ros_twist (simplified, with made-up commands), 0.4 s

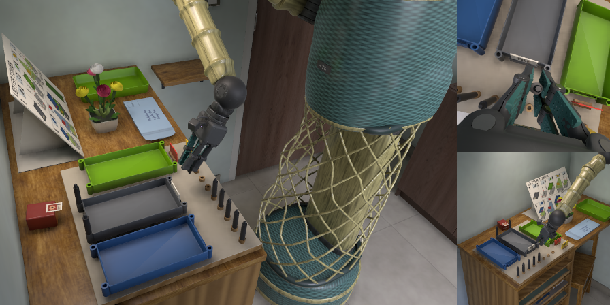R 702 51 117, 47 -3 -88, -7 -100 0, 13. Base. Camera 1110 805 838, -46 -64 -62, -85 52 8

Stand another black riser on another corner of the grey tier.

twist: {linear: {x: 0.104, y: -0.071, z: -0.038}, angular: {x: 0.00, y: 0.00, z: 0.00}}
gripper: {position: 0.000}
cmd_vel: {linear: {x: 0.000, y: 0.000}, angular: {z: 0.000}}
